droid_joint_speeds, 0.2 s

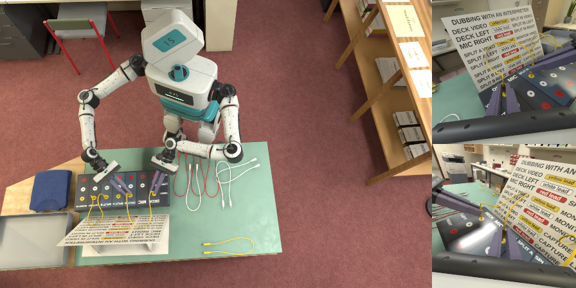R joints 79 36 -81 72 -56 43 -52, 652 -46 102, 33 80 -49, 92 -39 0, 11. L joints 95 30 -105 116 -154 76 97, 591 67 100, 86 -8 -50, -8 -100 1, 11. Torso joints 356. Base. Camera 780 437 1507, -35 -11 -93, -36 93 2

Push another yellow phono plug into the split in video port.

[-0.09, -0.02, 0.01, -0.04, 0.00, -0.03, -0.08, 1.00, -0.10, -0.01, -0.05, -0.03, -0.12, -0.02, 0.05, 1.00, 0.000, 0.000, 0.000, 0.00]
